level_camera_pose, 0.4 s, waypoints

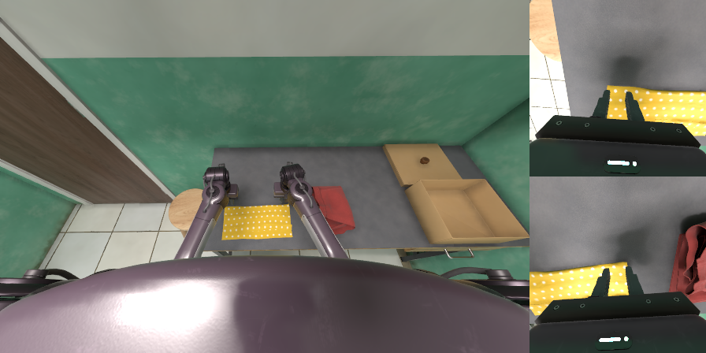R 92 714 321, 0 100 0, 100 0 1, 28. L -161 714 313, 0 100 0, 100 0 1, 28. Base. Head 0 58. Camera 771, 0 85 53, 100 0 0
R523679330500600500600500501028 L460678328500600500600500501028 B500500500 E500500

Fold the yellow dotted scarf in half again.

R523685329500600500600500501028 L460685327500600500600500500028
